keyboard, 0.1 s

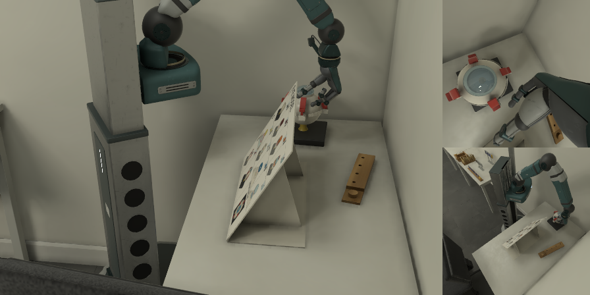R 272 740 1657, -59 80 -9, 79 60 12, 40, tips 15 -12 123, 21 47 121, 5 40 64. Base. Camera 887, -1 47 88, 100 2 0

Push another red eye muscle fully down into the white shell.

> a10 f1 w1 e7 x1
